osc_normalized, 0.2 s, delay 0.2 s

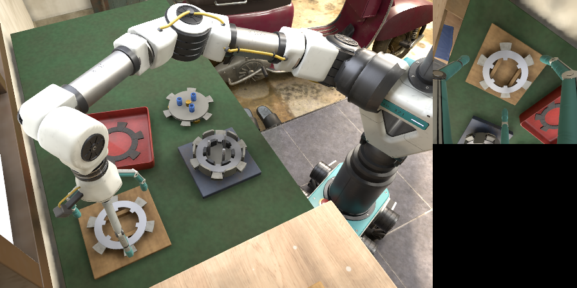R 735 -327 69, 0 1 -100, -33 -94 -1, 167, tips 0 -90 200, 78 45 200, -78 45 200. Camera 817 47 787, -43 -40 -81, -70 72 2

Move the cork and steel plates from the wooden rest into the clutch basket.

[-0.002, -0.006, -0.075, 0.000, 0.000, 0.000, -0.90, 0.000, 0.000, 0.000, 0.000, 0.000, 0.000, 0.000, 0.000, 0.000]
